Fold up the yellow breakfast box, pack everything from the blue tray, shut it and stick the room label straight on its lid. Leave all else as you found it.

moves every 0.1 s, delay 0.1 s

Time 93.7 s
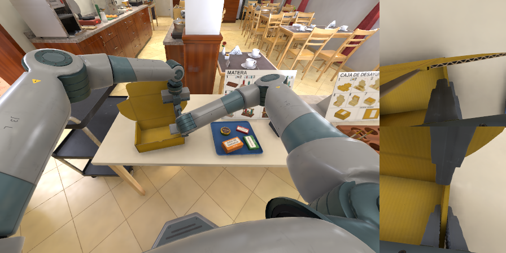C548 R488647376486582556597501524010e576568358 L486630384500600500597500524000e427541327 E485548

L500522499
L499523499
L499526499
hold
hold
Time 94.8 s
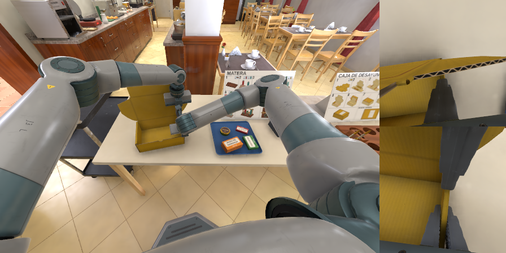C548 R488648378486582556597501524010e576568360 L487633386500600500597500524009e428543329 E485548

hold
hold
R499500499501500500490 L498499498
R498500499501500499500 L497498497
L497497496
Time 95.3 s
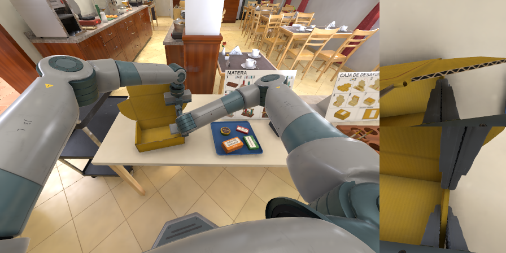C548 R488648377486582556597500524009e576568358 L487632385500600500597500524000e427542328 E485548

hold
R498500498
hold
hold
hold
R499500499500500500509
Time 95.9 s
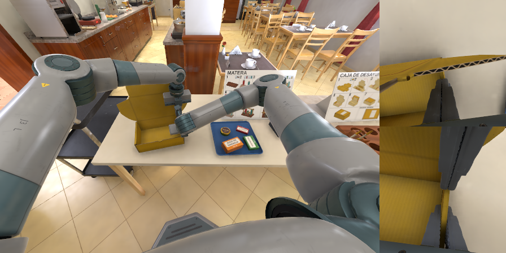C548 R488648377487582556597500524009e575568358 L486632384500600500597500524000e426542327 E485548

hold
hold
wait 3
L500502499
L500507499
L500513499
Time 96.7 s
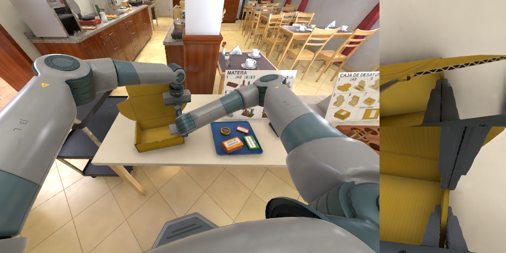C548 R488648377486582556597500524009e576568358 L486632384500600500597500524000e426542327 E485548

L499517499
L499520499
L499523499
L499524499
hold
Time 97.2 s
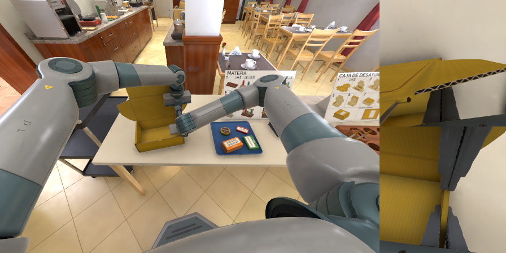C548 R488648378486582556597500524010e576568360 L486633385500600500597500524000e426544329 E485548

L499524499500501500500
Le502511501
hold
hold
hold
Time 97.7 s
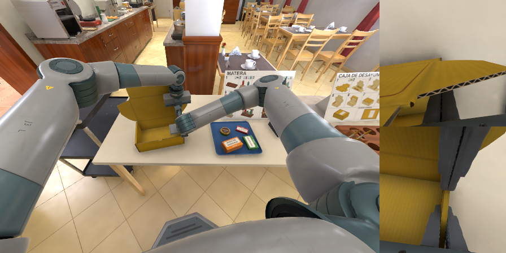C548 R488648378486582556597500524010e576569360 L486634386501600501597499524000e426544329 E485548

hold
R499500500500500500510 L499512499
R498500500500500500515 L498499498
R497499500 L493483493
R496498499501500500511 L486467487e479475493
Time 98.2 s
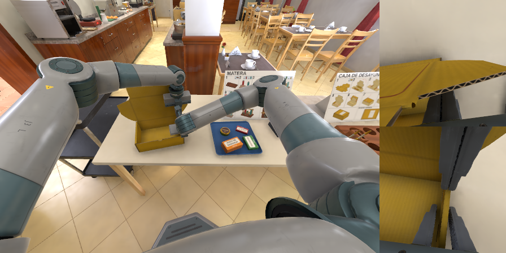C548 R488649377486582556597500524025e575569358 L486633384500600500597500523000e426543328 E485548

R496497497 L471457480e465465488
R496493495500500499500 L457458475
R498478491494500498500 L445467473
R500459489486500496500 L440474474
R502443489480500495500 L437477474e442483474
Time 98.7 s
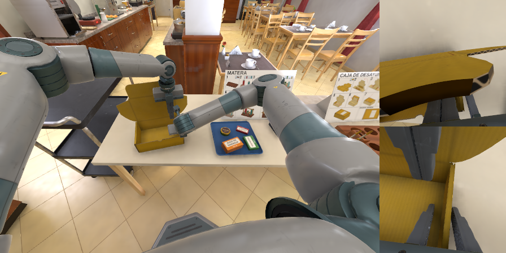C548 R487645375487583554597500524036e574564359 L473620377500600501597499523000e408530321 E485548

R504437490478501495505 L437479474e444485472
R515448493481507498500 L436482474e445487469
R527463497486515500504 L435485475e447491468
R538479499490521502500 L434489476e448495466
R543487499492524503504 L434490476e450496464
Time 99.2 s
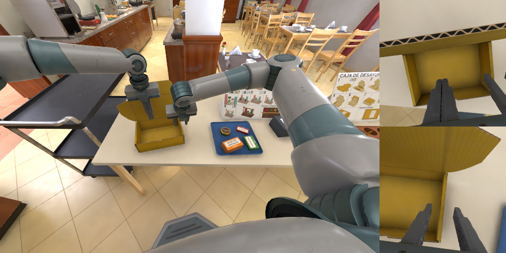C548 R492626373494594533599501515045e581550358 L448613368501600501597499523000e386524308 E485548

R545491497493524503500 L434492476
R545494493494524503505 L434492476
R545497489494524502500 L434492476
R545500486494525502504 L434492476e459502459
R545501484494525502500 L434492476e462502458
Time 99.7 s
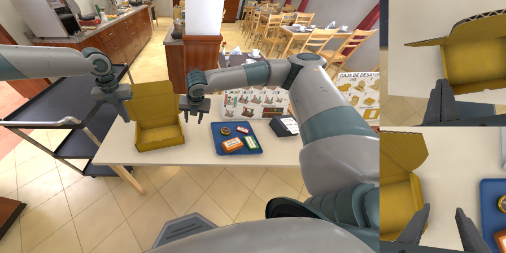C548 R509623371499597526598506483058e596550354 L423610359501600501597499523000e367524292 E485548

R545502483494525503505 L434492476e464503457
R544503482494525503500 L434492476e467505458
R544503481494525503504 L438492477e471504460
R544504481494524502500 L455494483e480505472
R544504481494524502504 L474497489e490502485
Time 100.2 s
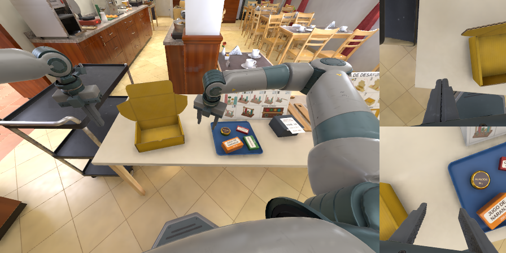C548 R526624365502598518587507451067e611551347 L398607350501600501597499523000e354525276 E485548

R544504481494524503500 Le497502496
R544504481494525503505
R544504481494525503500
R543504481494525503504
R542506482494525503500 L500499499
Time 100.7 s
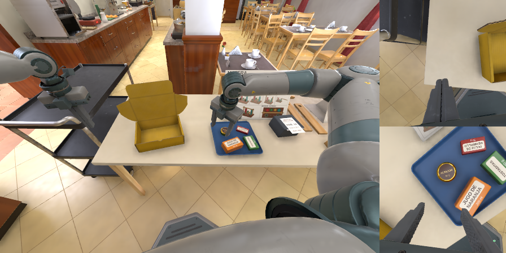C548 R543626358503600509566505425080e626553336 L393606349500600500597499523000e353525274 E485548

R541508482494524503503
R536510484494521502500
R530510487495518502500
R519507491
hold
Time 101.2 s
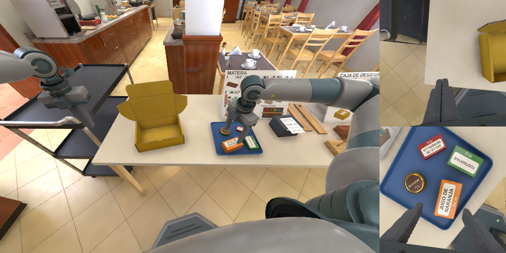C548 R557630352500600501541501409083e638555325 L393606349500600500597500523000e353525274 E485548

R504501497
hold
hold
L500499499
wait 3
R501499500
hold
R501499499500501500500
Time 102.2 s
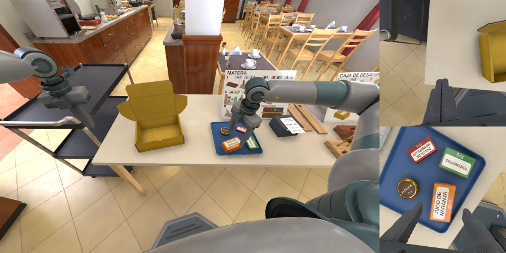C548 R559630352500600500538500407083e639556324 L393606349500600500597500523000e353525274 E485548

R500499499
hold
hold
R499515499e498502503
R499531498
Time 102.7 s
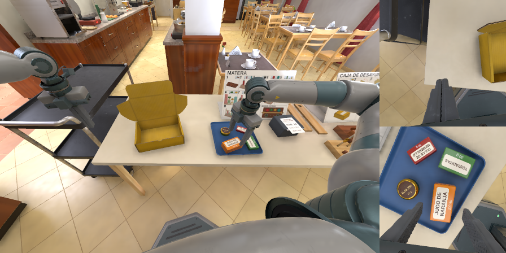C548 R559631352500600500537500407083e639556324 L393606349500600500597500523000e353525274 E485548

R499542498
R500543498
R500536499
R500528499
R500517499
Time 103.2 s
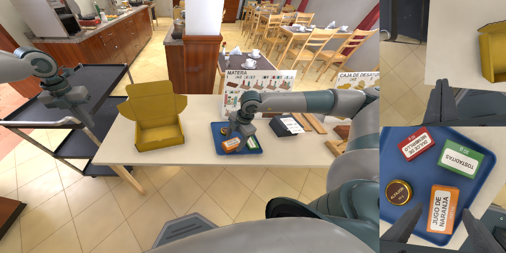C548 R559646351501600500537499407083e638561325 L393606349500600500597500523000e353525274 E485548

hold
hold
R500500499500499500468
hold
hold
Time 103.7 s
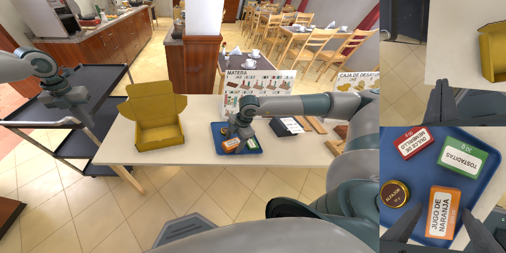C548 R559648351500600500538500407083e637562325 L393606349500600500597500523000e353525274 E485548

hold
hold
hold
hold
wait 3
R500489499
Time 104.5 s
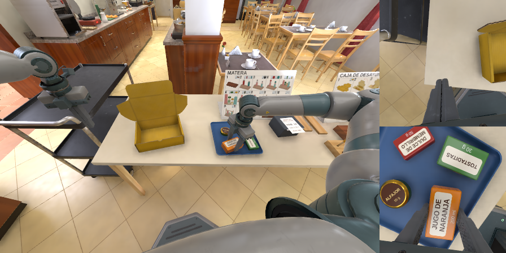C548 R559648351500600499538499407056e637562325 L393606349500600500597500523000e353525274 E485548

R498477500
R487463505501501500500
R472455510500502500500
R456458517500503500500e463484537
R444466523
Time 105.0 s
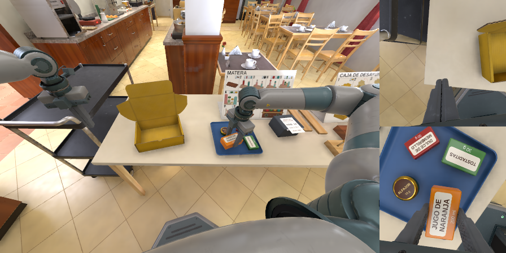C548 R551635355500600500536500407056e633558330 L393606349500600500597500523000e353525274 E485548

R437475525500502500500
R434479526501502500500
R433481526501503500500
R432481526
R432481526501503500500e434491535
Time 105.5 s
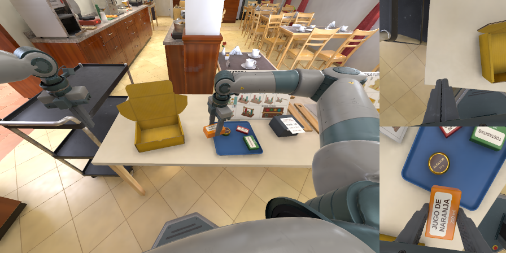C548 R528628364501600499533499406056e611555347 L393606349500600500597500523000e353525274 E485548

R432482525e434489530
R431484520501503501500
R430487514
R428491504500503501500
R427494495
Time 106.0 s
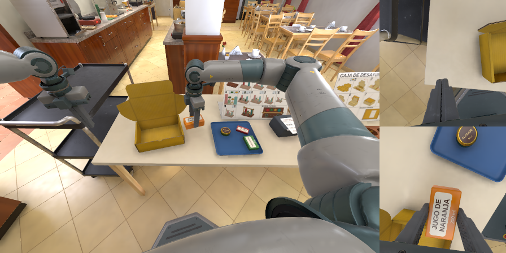C548 R501623372501600499530499405056e585551358 L393606349500600500597500523000e353525274 E485548

R427497488501502500500
R428499485501502500500
R428500483501503500500
R428501483
R428502485500503501500
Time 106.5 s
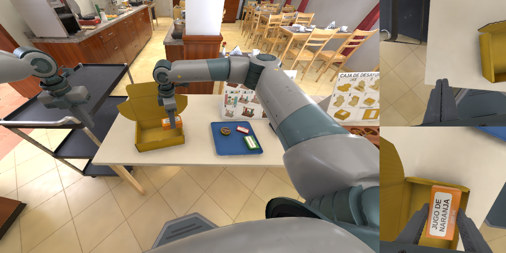C548 R473623367502600499527499404056e557552361 L393606349500600500597500523000e353525274 E485548

R429504488
R437505493501502501500
R448506496501502501500
R466505499
hold
